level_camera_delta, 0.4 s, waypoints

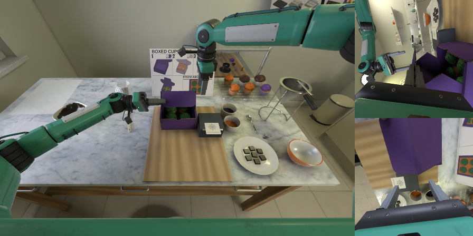R 106 368 518, 0 100 -2, -4 2 100, 76. L -66 423 477, 100 -1 3, -1 92 39, 2. Base. Head 0 48. Camera 633, 0 74 67, 100 0 0

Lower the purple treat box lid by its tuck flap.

R408506502500500500500 L499518506534500502502 B500500500
